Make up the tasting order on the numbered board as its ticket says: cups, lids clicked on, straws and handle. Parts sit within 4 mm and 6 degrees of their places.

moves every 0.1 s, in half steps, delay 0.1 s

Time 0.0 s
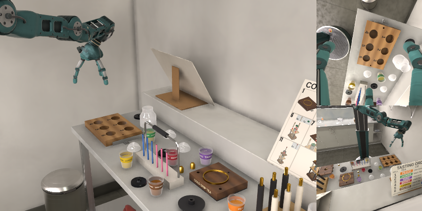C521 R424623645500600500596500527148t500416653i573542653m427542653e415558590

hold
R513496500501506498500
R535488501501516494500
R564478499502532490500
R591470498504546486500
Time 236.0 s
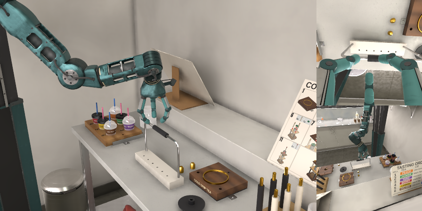C521 R494638560502600501504501400045t500469652i527515652m474515652e428587544

R516506481
R504502495
hold
R500500500500500500500
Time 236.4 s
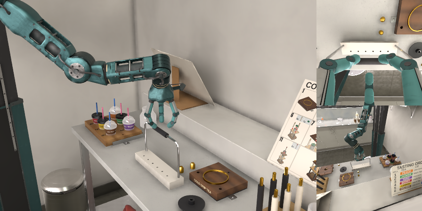C521 R499640554500600500500500400045t500469652i527515652m474515652e433582541

hold
hold
R500514500
R500528500
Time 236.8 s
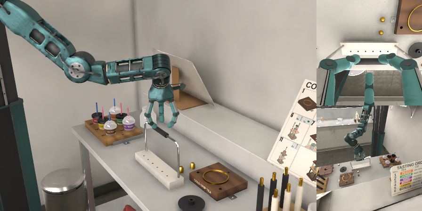C521 R499640554500600500500500400045t500469652i527515652m474515652e433582541

R500532500
R500528500
R500516500
hold
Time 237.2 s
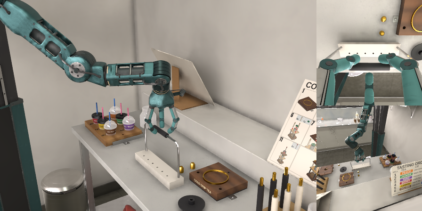C521 R499645554500600500500500400045t500469652i527515652m474515652e433581541

R500500500
hold
Rt500503500i498499500m502499500
Rt500508500i493496500m507496500
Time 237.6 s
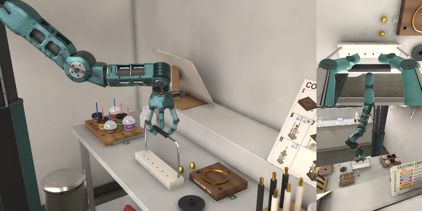C521 R499647554500600500500500400045t500469652i527515652m474515652e434581541

Rt500512500i490494500m510494500
Rt500512500i490494500m510494500
Rt500510500i490494500m510494500
Rt500502499i497499499m504498498
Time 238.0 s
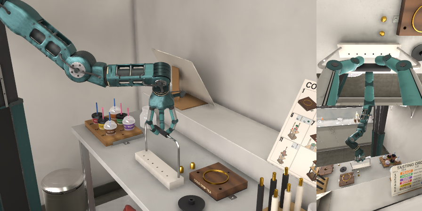C521 R499647554500600500500500400026t500480653i518511652m481511653e433581541

Rt500503497i495497496m508495495
Rt500505495i493496494m511493492
R500496500
R500478500
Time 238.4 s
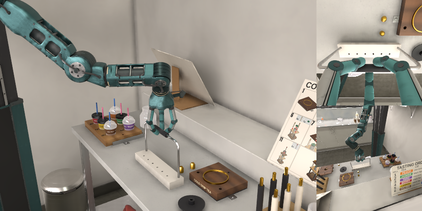C521 R499647554500600500500500400021t500482651i515509651m481511653e433581541

R499460502m511494495
R496460505
R489468515
R475474539
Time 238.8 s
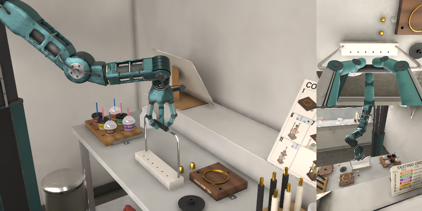C521 R499641554500600500500500400020t500484650i514508650m481511652e433582542

R462474564
R446472588
R436472600
R431472607
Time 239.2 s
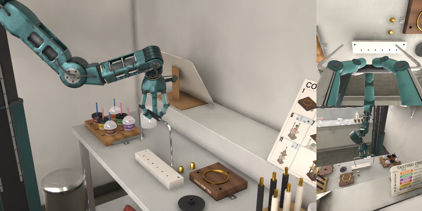C521 R491634567500600500500500400020t500484650i514508650m481511652e426589548

R433472608
R433474608
R433476606
R433474608
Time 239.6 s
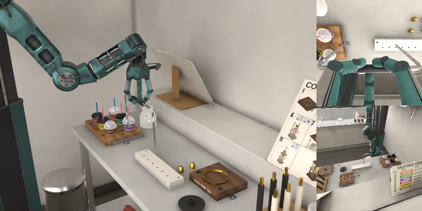C521 R476629591500600500500500400020t500484650i514508650m481511652e416594557

R433476608
R433478608
R433486608
R433504608
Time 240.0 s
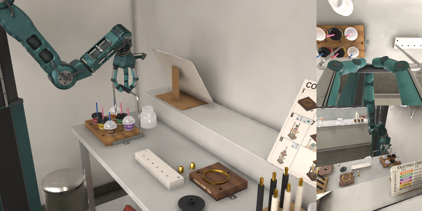C521 R461624614500600500500500400020t500484650i514508650m481511652e410595567

R435526602
R443548590
R452560575
R468556551
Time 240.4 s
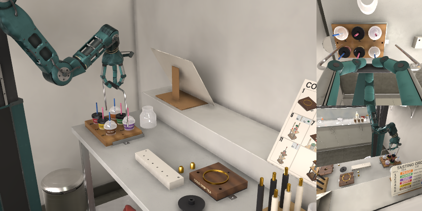C521 R447629637500600499500499400020t500484650i514508650m481511652e403595576

R482542529
R492522512
hold
R501502498
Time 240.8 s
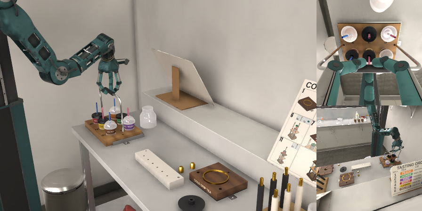C521 R442638645500600500500500400020t500484650i514508650m481511652e400595578

R501500498
hold
hold
R502506501498500504500
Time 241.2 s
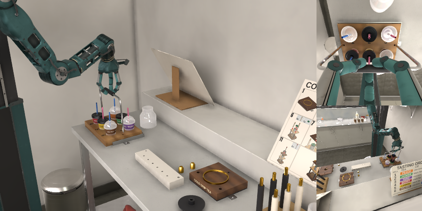C521 R442638645500600500500500400020t500484650i514508650m481511652e400596578

R502510501496500505500
R502510501
R502510501499500502500
R500512500
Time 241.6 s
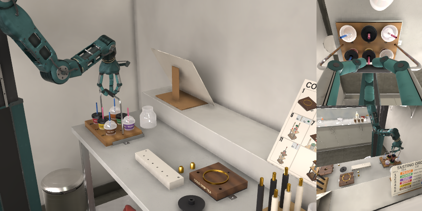C521 R442640645498600498500498400020t500484650i514508650m481511652e401595579

R500516500
R498522499t500503499
R498522499
R500512500
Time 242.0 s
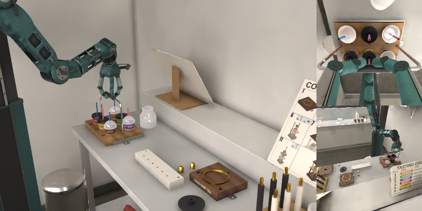C521 R442644645497600498500498400020t500484650i514508650m481511652e401595579

hold
hold
hold
R498500499t500502499i497498498m509495495
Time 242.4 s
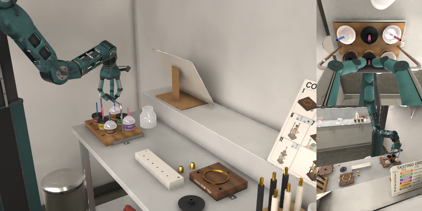C521 R442646645497600498500498400020t500484650i514508650m481511652e401595579

Rt500494501i504502501m502499498
R500500500t500486502i512507502m493504500
Rt500484502i515508502m491505500
Rt500488501i514508502m490506501
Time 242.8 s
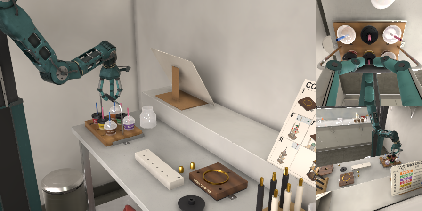C521 R442646645497600498500498400023t500481651i515509650m480511652e401595578

Ri507504501m494503500
Rm498501500
hold
R500490500i499500500
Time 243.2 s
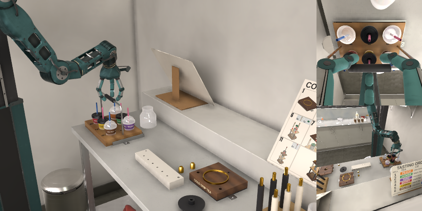C521 R442646645497600498500498400051t500466652i529517652m471517652e401595579

R500472500
R498450499
R495428496
R490418493
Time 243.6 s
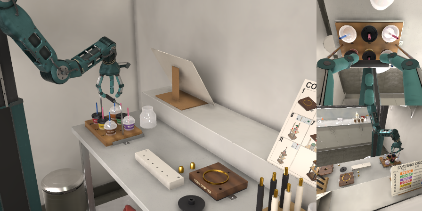C521 R442640645497600498500498400051t500466652i529517652m471517652e401595579

R483420490
R481434489
R485452493
R491472496
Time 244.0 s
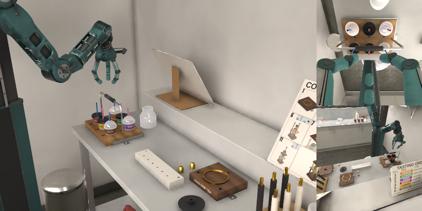C521 R439623643498600499500499400051t500466652i529517652m471517652e402594580

R496488498
hold
hold
hold
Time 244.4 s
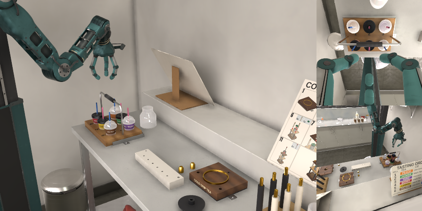C521 R438619642497600498500498400051t500466652i529517652m471517652e402593581

hold
hold
hold
hold
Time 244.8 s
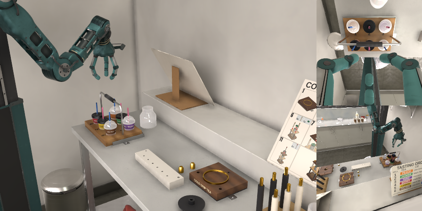C521 R438619642497600498500498400051t500466652i529517652m471517652e402593581

hold
hold
hold
hold
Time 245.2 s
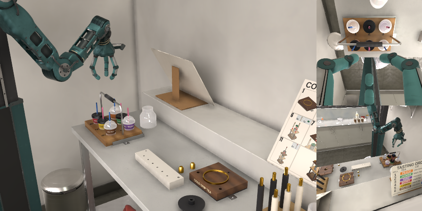C521 R438619642497600498500498400051t500466652i529517652m471517652e402593581

hold
hold
hold
hold
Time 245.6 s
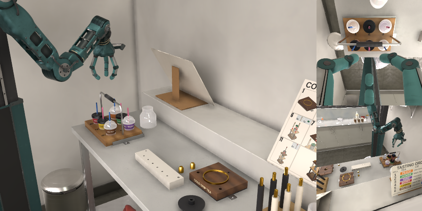C521 R438619642497600498500498400051t500466652i529517652m471517652e402593581

done
